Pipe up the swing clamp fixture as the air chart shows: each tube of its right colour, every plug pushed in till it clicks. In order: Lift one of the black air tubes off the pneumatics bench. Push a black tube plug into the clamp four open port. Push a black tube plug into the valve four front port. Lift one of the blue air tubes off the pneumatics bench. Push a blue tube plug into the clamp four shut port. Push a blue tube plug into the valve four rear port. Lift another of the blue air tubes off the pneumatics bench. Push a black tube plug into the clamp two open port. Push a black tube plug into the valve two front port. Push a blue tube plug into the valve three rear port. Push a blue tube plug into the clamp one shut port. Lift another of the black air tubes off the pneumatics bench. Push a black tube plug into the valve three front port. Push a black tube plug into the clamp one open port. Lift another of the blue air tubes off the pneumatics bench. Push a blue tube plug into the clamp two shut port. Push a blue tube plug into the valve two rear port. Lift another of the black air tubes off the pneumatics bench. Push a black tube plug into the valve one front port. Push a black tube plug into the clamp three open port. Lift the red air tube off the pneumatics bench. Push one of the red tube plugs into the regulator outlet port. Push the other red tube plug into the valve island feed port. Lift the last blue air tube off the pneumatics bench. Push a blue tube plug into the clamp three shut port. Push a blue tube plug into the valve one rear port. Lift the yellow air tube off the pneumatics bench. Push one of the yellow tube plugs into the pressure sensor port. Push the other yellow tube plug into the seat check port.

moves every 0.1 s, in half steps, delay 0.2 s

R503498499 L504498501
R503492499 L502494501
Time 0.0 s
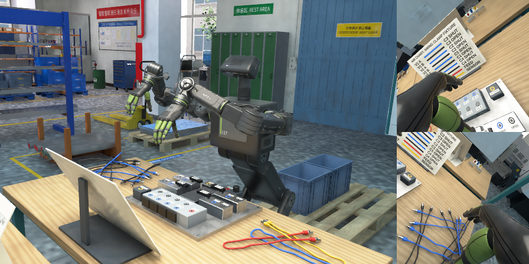C513 R431577687500600500434499425096t515488623i521606624m504606625r487607622l472604602e451571769 L471588601500600501565500576096t515512623i521394624m504394625r487393622l472396602e549566581

R504480501e498486499 L503480499e497482501
R504464501e495478496 L504464500e500466500
R503450497e500454500 L504452500e499456502
R503448497e510438506 L504450500e497456503
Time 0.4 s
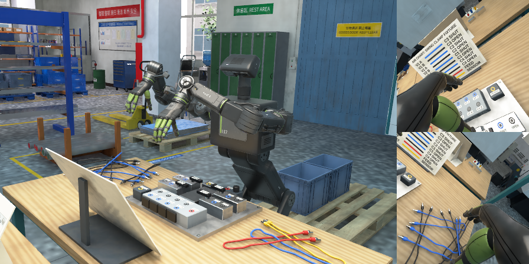C513 R431573688500600499434499425096t515488623i521606624m504606625r487607622l472604602e452567769 L471584601500600501565500576096t515512623i521394624m504394625r487393622l472396602e549562581

R504450500e507448505 L504452501e497456503
R504458501e498466499 L504458501e497460501
R502456501e496464499 L502456501e497458501
R503454499e498460499 L502456501e497456501
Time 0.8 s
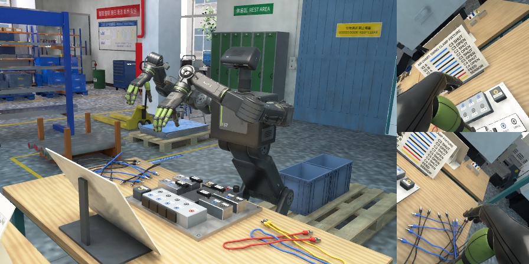C513 R431562687500600500434500425096t515488623i521606624m504606625r487607622l472604602e453555770 L471574601500600501565500576096t515512623i521394624m504394625r487393622l472396602e549552581

R504454500e498460499 L503456499e499456502
R504460500e497470497 L504462500e500462500
R504474500e490490494 L504472500e498472499
Re488506491 L504488501e499488497
